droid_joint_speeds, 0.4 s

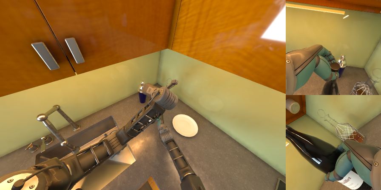R joints 53 -14 -85 28 -138 -25 -75, 618 274 123, -3 100 0, 100 3 1, 79, tips 15 4 124, 21 104 125, 4 93 126, -13 95 122. L joints 41 6 -22 105 -41 -114 96, 616 268 347, 66 14 -74, 8 -99 -12, 28, tips 15 -25 124, 24 -69 126, 6 -68 125, -10 -42 56. Torso joints 489. Base. Camera 225 50 741, 57 44 -70, 61 -79 0

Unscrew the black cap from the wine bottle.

[0.00, -0.02, -0.01, -0.03, 0.00, -0.02, 0.02, 0.33, 0.000, 0.000, 0.000, 0.000, 0.000, 0.000, 0.000, 0.000, 0.000, 0.000, 0.000, 0.000, 0.26, -0.89, 0.59, -0.91, -1.43, -0.02, 0.38, 0.86, 0.001, 0.001, 0.000, 0.000, -0.004, 0.001, 0.000, -0.003, 0.001, 0.000, -0.003, -0.001, 0.002, 0.000, 0.000, 0.000]
